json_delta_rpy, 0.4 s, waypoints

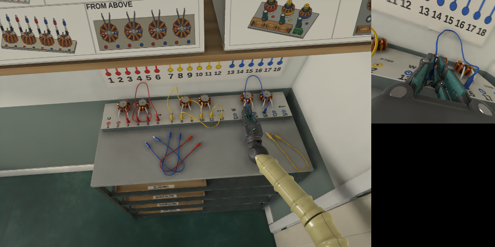R 988 -376 70, 96 27 1, 27 -96 0, 11. Base. Camera 302 -233 965, 53 13 -84, 20 -98 -3

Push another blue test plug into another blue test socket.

{"arm": {"position": {"x": 0.2, "y": 0.7, "z": 0.4}, "grip": 0.44}, "base": {"forward": 0.1, "left": 0.0, "turn_left": 0.0}}
